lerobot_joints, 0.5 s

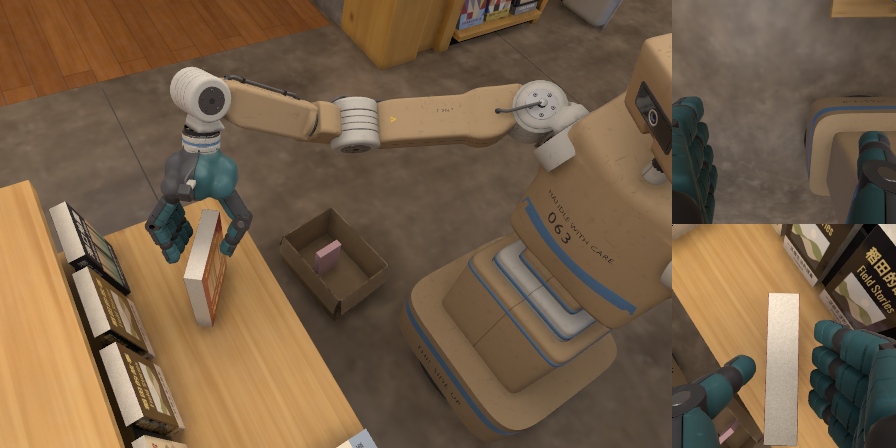R joints 79 47 55 58 -107 41, 783 -351 723, 24 37 -90, 82 -57 -1, 60, tips 0 -45 180, 43 41 183, 14 41 183, -14 41 183, -43 41 183. L joints 30 74 125 87 -113 136, 430 374 614, -10 0 -99, 0 -100 0, 156, tips 0 97 180, 43 -93 183, 14 -93 183, -14 -93 183, -43 -93 183. Torso joints 136. Camera 896 124 1473, -38 -43 -82, -85 52 12
{"right_j1.pos": 79.0, "right_j2.pos": 46.5, "right_j3.pos": 54.6, "right_j4.pos": 57.8, "right_j5.pos": -106.7, "right_j6.pos": 40.5, "right_grip.pos": 38, "right_thumb_x.pos": 0.0, "right_thumb_y.pos": -44.7, "right_thumb_z.pos": 180.4, "right_index_x.pos": 42.7, "right_index_y.pos": 41.1, "right_index_z.pos": 183.2, "right_middle_x.pos": 14.2, "right_middle_y.pos": 41.1, "right_middle_z.pos": 183.2, "right_ring_x.pos": -14.2, "right_ring_y.pos": 41.1, "right_ring_z.pos": 183.2, "right_little_x.pos": -42.7, "right_little_y.pos": 41.1, "right_little_z.pos": 183.2, "left_j1.pos": 29.9, "left_j2.pos": 73.9, "left_j3.pos": 125.3, "left_j4.pos": 87.3, "left_j5.pos": -112.8, "left_j6.pos": 135.9, "left_grip.pos": 100, "left_thumb_x.pos": 0.0, "left_thumb_y.pos": 96.6, "left_thumb_z.pos": 180.2, "left_index_x.pos": 42.7, "left_index_y.pos": -93.3, "left_index_z.pos": 183.5, "left_middle_x.pos": 14.2, "left_middle_y.pos": -93.3, "left_middle_z.pos": 183.5, "left_ring_x.pos": -14.2, "left_ring_y.pos": -93.3, "left_ring_z.pos": 183.5, "left_little_x.pos": -42.7, "left_little_y.pos": -93.3, "left_little_z.pos": 183.5, "t1.pos": 135.8}

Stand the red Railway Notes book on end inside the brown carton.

{"right_j1.pos": 78.9, "right_j2.pos": 46.1, "right_j3.pos": 54.7, "right_j4.pos": 57.1, "right_j5.pos": -106.6, "right_j6.pos": 40.7, "right_grip.pos": 31, "right_thumb_x.pos": 0.0, "right_thumb_y.pos": -36.7, "right_thumb_z.pos": 180.4, "right_index_x.pos": 42.7, "right_index_y.pos": 33.1, "right_index_z.pos": 183.2, "right_middle_x.pos": 14.2, "right_middle_y.pos": 33.1, "right_middle_z.pos": 183.2, "right_ring_x.pos": -14.2, "right_ring_y.pos": 33.1, "right_ring_z.pos": 183.2, "right_little_x.pos": -42.7, "right_little_y.pos": 33.1, "right_little_z.pos": 183.2, "left_j1.pos": 29.8, "left_j2.pos": 73.9, "left_j3.pos": 125.3, "left_j4.pos": 87.3, "left_j5.pos": -112.8, "left_j6.pos": 135.9, "left_grip.pos": 100, "left_thumb_x.pos": 0.0, "left_thumb_y.pos": 96.6, "left_thumb_z.pos": 180.2, "left_index_x.pos": 42.7, "left_index_y.pos": -93.4, "left_index_z.pos": 183.4, "left_middle_x.pos": 14.2, "left_middle_y.pos": -93.4, "left_middle_z.pos": 183.4, "left_ring_x.pos": -14.2, "left_ring_y.pos": -93.4, "left_ring_z.pos": 183.4, "left_little_x.pos": -42.7, "left_little_y.pos": -93.4, "left_little_z.pos": 183.4, "t1.pos": 135.9}
